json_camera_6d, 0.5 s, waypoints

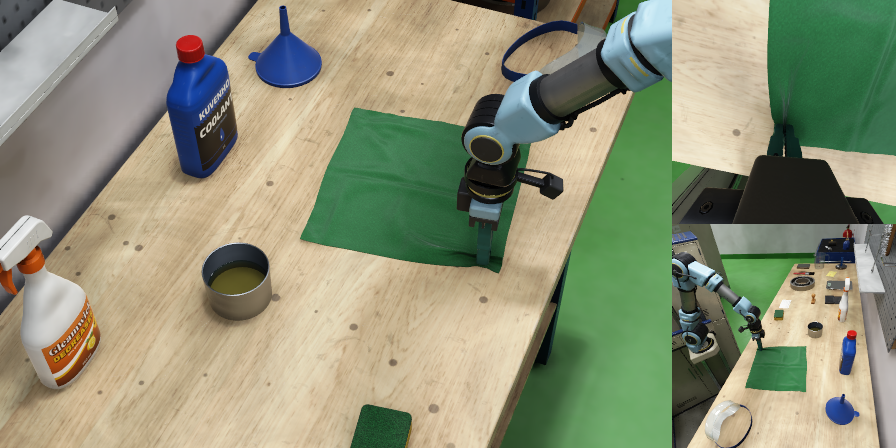R 212 42 1478, 5 66 75, 27 -73 63, 2. Camera 1164, -4 -66 -75
{"arm": {"position": [0.212, 0.042, 1.478], "rotation": [-0.961, -0.172, 0.215, 0.271, -0.731, 0.627], "gripper": 0.002}}

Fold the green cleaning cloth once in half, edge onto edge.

{"arm": {"position": [0.213, 0.040, 1.481], "rotation": [-0.961, -0.172, 0.217, 0.273, -0.732, 0.624], "gripper": 0.006}}
